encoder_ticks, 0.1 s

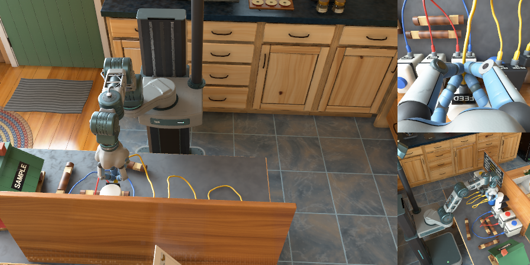R joints 47 -50 29 63 10 89 -49, 611 -110 278, -2 0 -100, 74 67 -2, 6, tips 0 -10 157, 12 0 159, 0 15 155, -16 0 155. Torso joints 591. Base. Camera 1458 170 1401, -68 0 -73, -1 100 1
2585,1474,2382,2763,2159,3063,1492,6,0,-10,157,12,0,159,0,15,155,-16,0,155,591,0,0,2048

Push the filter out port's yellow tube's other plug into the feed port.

2536,1530,2376,2767,2181,3055,1460,0,0,21,134,-33,0,119,0,-21,127,21,0,126,591,0,0,2048
